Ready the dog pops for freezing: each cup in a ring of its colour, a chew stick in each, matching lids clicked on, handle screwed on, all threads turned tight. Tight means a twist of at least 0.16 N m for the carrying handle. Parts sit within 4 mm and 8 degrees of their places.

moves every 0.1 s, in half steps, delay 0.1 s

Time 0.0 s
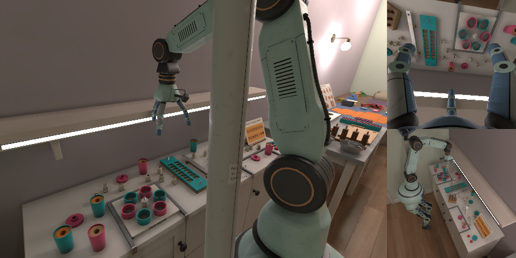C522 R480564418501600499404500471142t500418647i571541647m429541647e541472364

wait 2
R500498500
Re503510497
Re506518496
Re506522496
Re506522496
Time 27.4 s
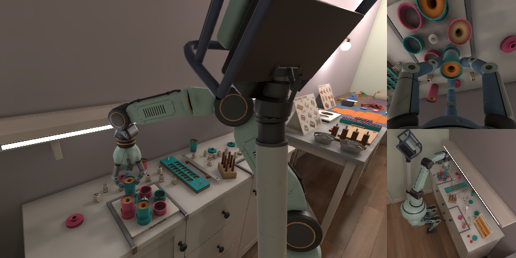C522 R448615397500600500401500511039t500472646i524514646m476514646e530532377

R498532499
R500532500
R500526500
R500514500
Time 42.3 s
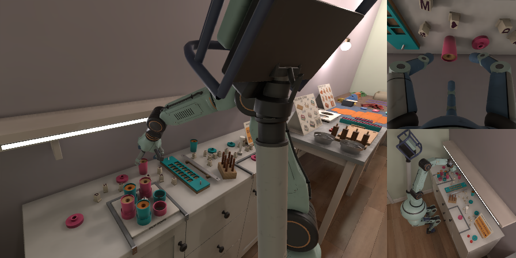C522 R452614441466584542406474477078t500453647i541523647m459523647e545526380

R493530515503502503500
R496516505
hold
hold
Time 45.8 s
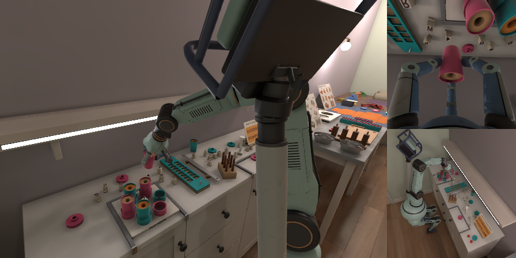C522 R462604422464585539408475470039t500471646i525515646m479513645e561519371

R545500399492486493500m507495498
R543514400492486491500
R541528404492486491500i488488494
R533544423492488493500
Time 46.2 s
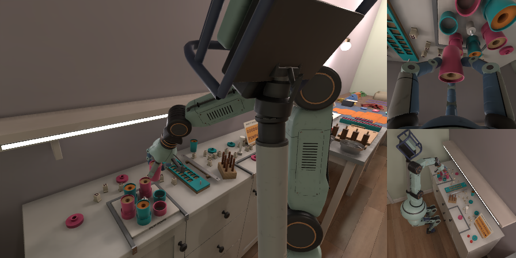C522 R472604400465588531410478462040t500471646i525514646m478513646e574517368

R525554441493492496500
R514548464
R505536485496498499500
R501520496498498499500
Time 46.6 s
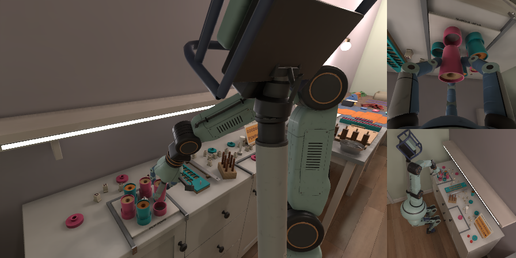C522 R478614387466590526412479458039t500471646i526514646m479513646e576517368

R501506498m506495497
hold
hold
Rm505496498
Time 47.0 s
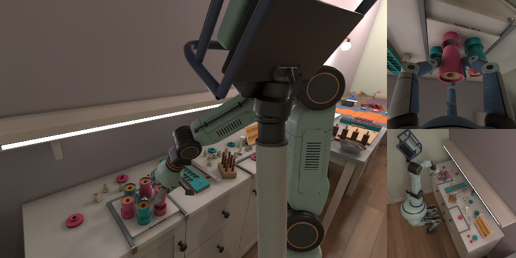C522 R478616386466591525412479457039t500471646i526514646m479512646e575517369

hold
hold
R497504501499500497500
R497508503497500495500
R494510504496500492500
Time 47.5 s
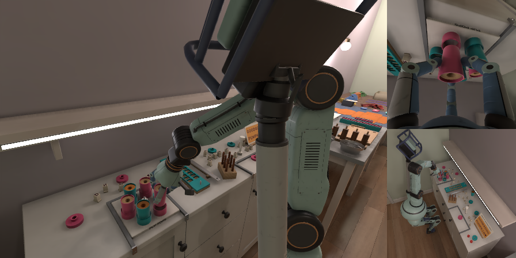C522 R478617386467591524412480457040t500471646i526514646m478512646e574517369

R495510503496500492500t501512496i488488494m504496499
R497514501
R500520500
R500526500
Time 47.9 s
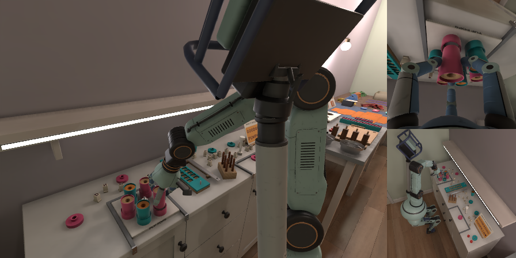C522 R477620387471593523411482458040t500471646i525514646m478513646e570517369

R500532500
R500528500
R500522500
hold
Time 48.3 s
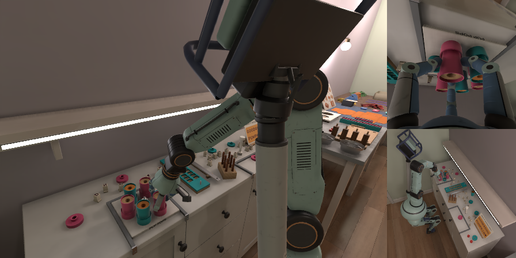C522 R477626387471593523411482458040t500471646i525514646m478512646e567518369

R500504500
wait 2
R500500500t500508497i491491496m503497498
R502498501t500503499i497497499m501499500
R505490497t500499500i501500500m499501500
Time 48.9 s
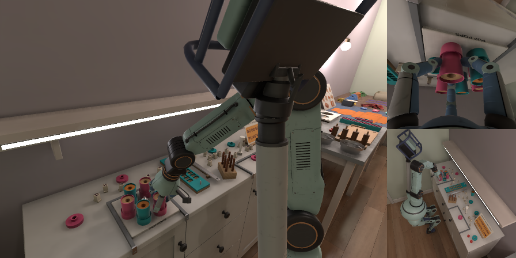C522 R477627387471593523411482458039t500471646i525514646m478512646e566518369

R508478496t500497500i503501500m497502500
R514456494t500495500i504502500m496503500
R521438500496500499500t500488500i510507500m488507500
R527438532492500498500t500491500i508506500m489507500
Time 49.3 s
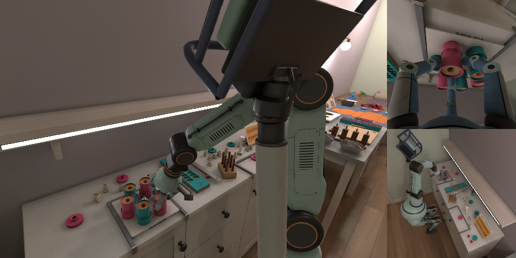C522 R479622386471593523411482458046t500468646i528515646m475514646e571517369

R529448566489498496500t500495500i505504500m492505500
R527470591489498496500
R524488600490498497500
R523500604494500498500
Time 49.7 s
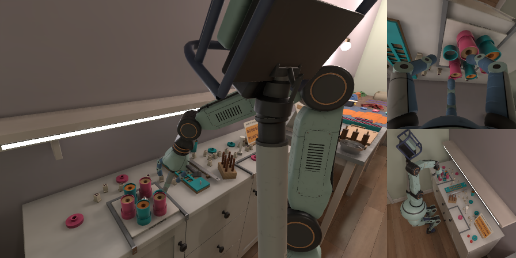C522 R485611398472595515411480458065t500459646i535520646m465520647e578516365

R523504604496500499500
R527506605500500500500
R526508603504502501500
R528508603505504504500
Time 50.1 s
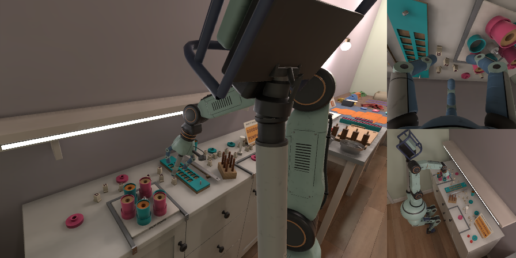C522 R490611421472596510411479459065t500459646i535520646m465520647e571517365

R529508604508504507500
R531508600510504507500
R533508601512504508500
R531506600515506511500
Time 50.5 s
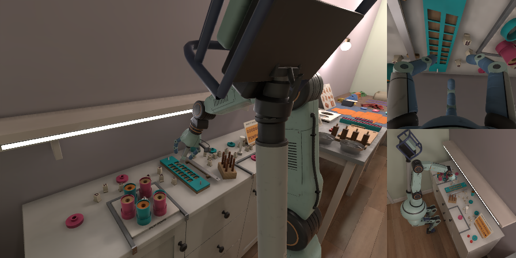C522 R496613443468594515411476460065t500459646i535520646m465520647e564518371

R531506600517506512500
R533506601517508514500
R534506597517508514500
R535504600518508514500
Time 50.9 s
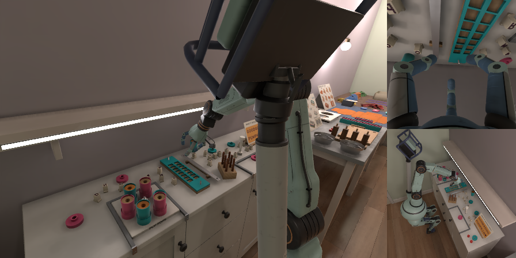C522 R503614466460588526412472462065t500459646i535520646m465520647e561521378

R535506600520506515500
R534506602522506518500
R530508596522508518500
R526510588520508515500
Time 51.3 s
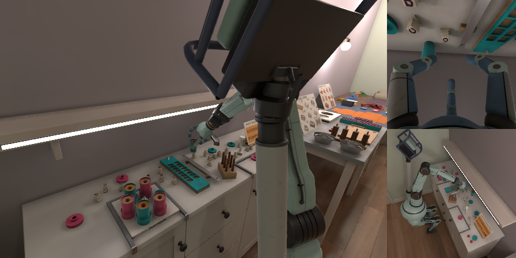C522 R510615488452578539414467461065t500459646i535520646m465520647e560525389

R516512574517506512500
R504512552512504508500
R496512530
R494508513501500503500
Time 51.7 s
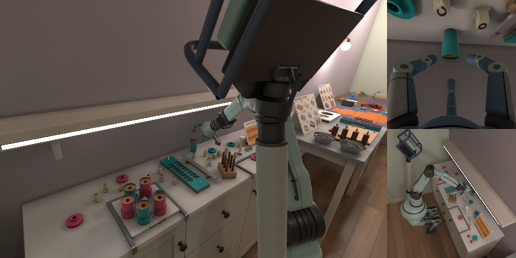C522 R514617505447568551416463461065t500459646i535520646m465520647e560530399

hold
hold
hold
hold
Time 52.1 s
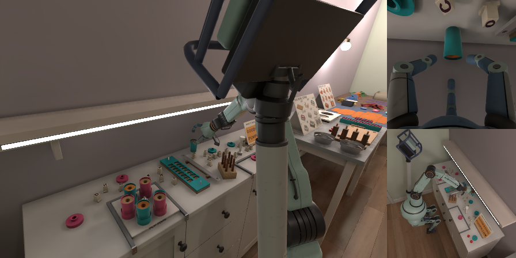C522 R513618507446567551416463461065t500459646i535520646m465520647e560531401

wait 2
R489506507
R478512516
R473518519
R475522517
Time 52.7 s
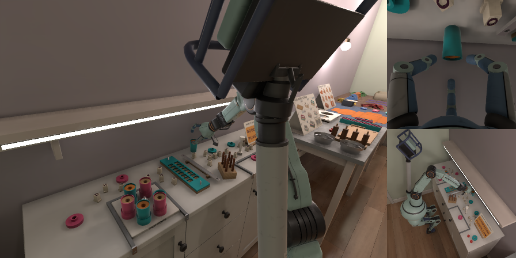C522 R511619508446567551416463461065t500459646i535520646m465520647e559532403

R486520510
R497516503
R500510500
hold
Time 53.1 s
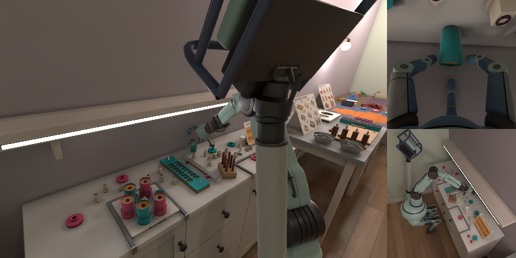C522 R508623511446567551416463461065t500459646i535520646m465520647e557535406

hold
hold
Rt500511500i490494500m510495500
R500502500t500503500i496498500m504498500
Rt500503500i497498500m503498500
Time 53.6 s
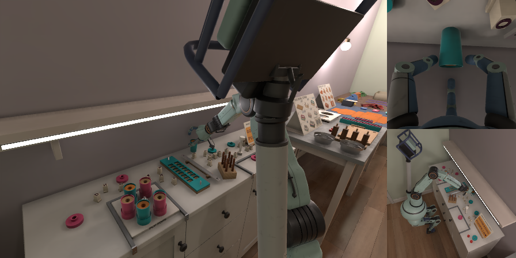C522 R508624511446567551416463461056t500464647i531518646m468518647e557535407

Rt500505500i496498500m504497500
Rt500505500
Rt500505500m505498500
Rt500502499i497497499m502499499
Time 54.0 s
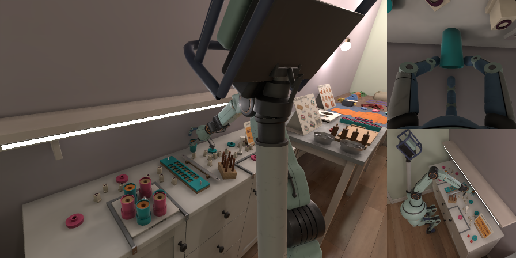C522 R508624511446567551416463461049t500467647i529518647m473515647e557535407

Rt500504498i495495498m504498498
hold
Rt500506499i493495498m504498499
hold
hold
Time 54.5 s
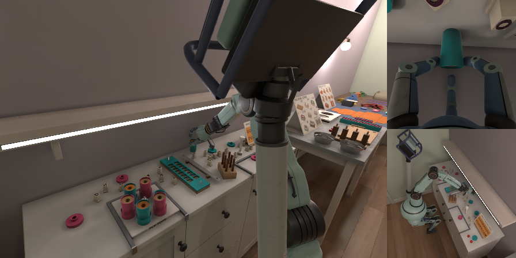C522 R508624511446567551416463461045t500468646i528517647m477513645e557535407

R500496500
R500492500i495493498
R503486497
R506480494
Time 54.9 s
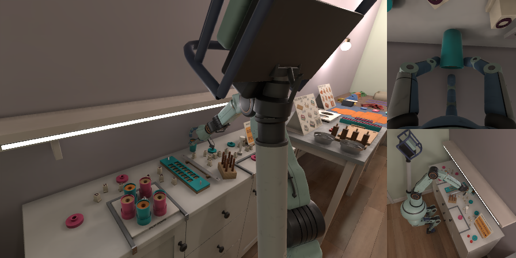C522 R508624511446567551416463461043t500468647i527518646m479512645e557535406

R509472490
R511464487
R508452469500504500500
R502442448500508500500
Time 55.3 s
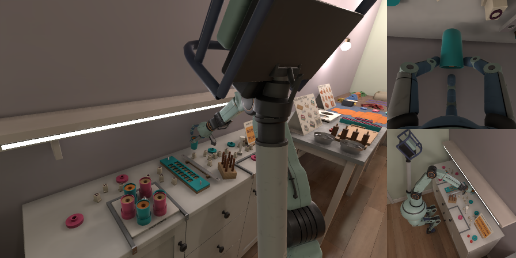C522 R509618509446567551416463461044t500468647i527517646m479512645e558532402

R490442427499512497500
R480452414499514497500
R473460407498516499500
R471466407498516499500
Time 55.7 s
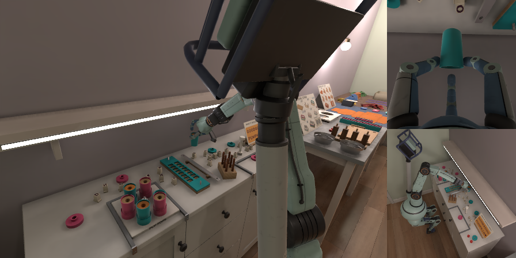C522 R508606494452568555413463468044t500468647i527517646m479512645e560523385

R475476422498514499500
R478482438498510499500
R481488448498508499500
R481488448499510502500i496493498
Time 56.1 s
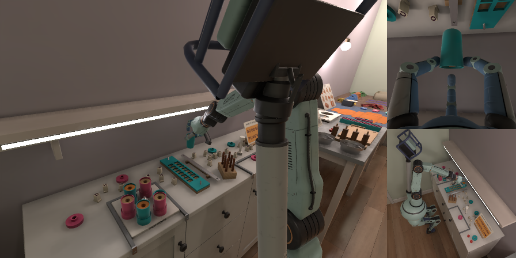C522 R502600477458568560409464478044t500468647i527517646m479512645e565518370

R479488447499508502500
R479488447500508500500
R479490447500508500500
R475492433500510500500
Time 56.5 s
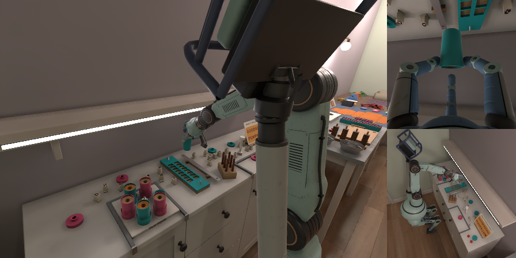C522 R498598465462568563408464484044t500468647i528517647m479512645e570516364

R467490414498512499500
R462490404499512502500
R462492404501512503500
R462498404499508502500
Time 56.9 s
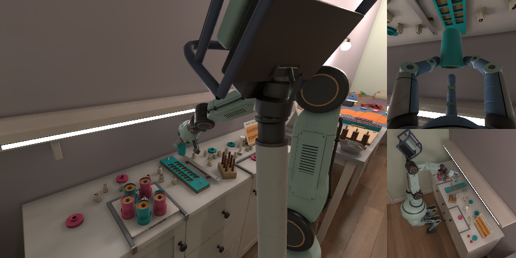C522 R492595448467568566407464491044t500468647i528516647m479512645e577516361

R462504402500506500500
R461510401500504500500
R460516403
R461526405
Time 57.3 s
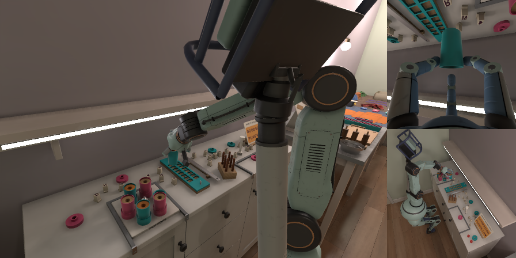C522 R484595427470566569407463495044t500468647i528516647m479512645e579516366

R464540409496500499500
R471550428
R477560446498500499500
R487554468
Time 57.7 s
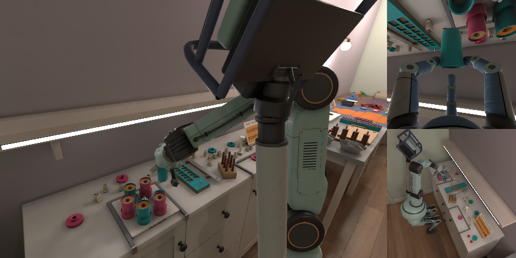C522 R476603408470567568407463496044t500468647i528516647m479512645e570517369

R494538486
R499520496
R502508501
hold
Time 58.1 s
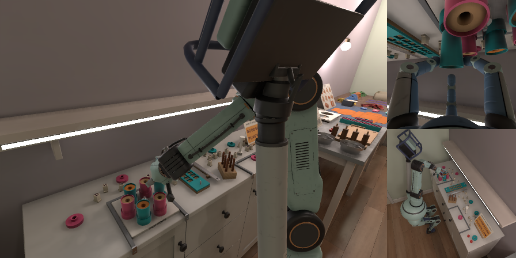C522 R474612403470567568407463496044t500468647i528516647m479512645e563518369

hold
hold
hold
hold
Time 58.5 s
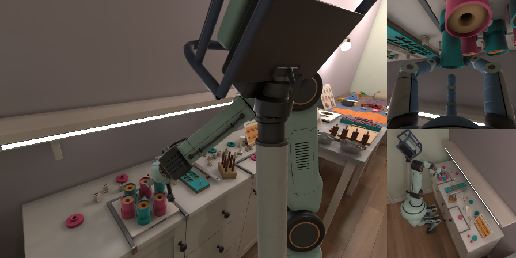C522 R474612404470567568407463496044t500468647i528516647m479512645e563518369

R498510499
R499522497
R499530497
R500532500
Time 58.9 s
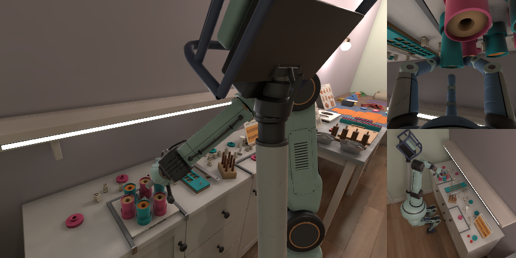C522 R474614403470567568407463496044t500468647i528516647m479512645e561519369

R500530500
R501526498
R501516498
hold
